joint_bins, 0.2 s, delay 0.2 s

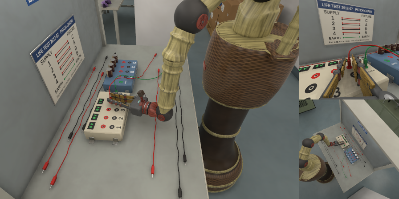R joints -37 66 51 58 -123 84 -4, 666 189 90, 94 -34 -6, -34 -94 0, 22. Torso joints 414. Base. Camera 435 872 730, 5 -73 -68, -100 -7 0

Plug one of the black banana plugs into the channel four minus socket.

119 123 132 134 137 131 132 42 128 128 128 128
